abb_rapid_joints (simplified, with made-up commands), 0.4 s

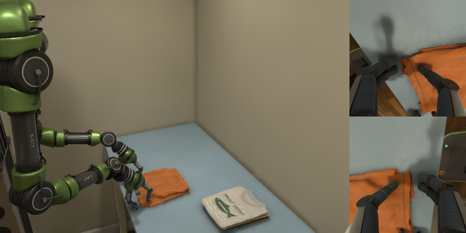R joints -38 -15 95 -43 -43 -121, 407 -50 822, 20 1 -98, -98 -3 -20, 40, tips 0 -29 145, 12 28 146, -12 28 146. L joints -6 -19 99 24 -37 147, 414 155 820, 11 -6 -99, 90 -42 12, 40, tips 0 29 145, 12 -28 146, -12 -28 146. Torso joints 753. Base. Camera 187 -1130 1693, 31 86 -39, 94 -35 -3
T_ROB_R: MoveAbsJ [-38.2,-14.9,94.9,-42.9,-43.2,-121.3], v10, fine, tool0;
T_ROB_R: g_MoveTo 39.9;
T_ROB_R: Set_thumb [0.0,-29.0,145.4];
T_ROB_R: Set_index [11.5,27.9,146.4];
T_ROB_R: Set_middle [-11.5,28.0,146.4];
T_ROB_L: MoveAbsJ [-5.6,-18.7,98.9,24.0,-37.3,147.2], v10, fine, tool0;
T_ROB_L: g_MoveTo 40.3;
T_ROB_L: Set_thumb [0.0,29.4,145.5];
T_ROB_L: Set_index [11.5,-28.0,146.2];
T_ROB_L: Set_middle [-11.5,-28.2,146.2];
Set_torso [752.8];
Set_base [0.0,0.0,0.0];

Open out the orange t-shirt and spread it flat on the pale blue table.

T_ROB_R: MoveAbsJ [-38.1,-14.8,94.5,-43.9,-42.6,-120.4], v10, fine, tool0;
T_ROB_R: g_MoveTo 18.4;
T_ROB_R: Set_thumb [0.0,-13.1,140.3];
T_ROB_R: Set_index [11.5,15.8,143.3];
T_ROB_R: Set_middle [-11.5,16.1,143.4];
T_ROB_L: MoveAbsJ [-5.9,-18.4,98.6,23.8,-37.0,147.5], v10, fine, tool0;
T_ROB_L: g_MoveTo 17.1;
T_ROB_L: Set_thumb [0.0,12.5,139.9];
T_ROB_L: Set_index [11.5,-15.4,143.2];
T_ROB_L: Set_middle [-11.5,-15.2,143.2];
Set_base [0.1,0.0,0.0];
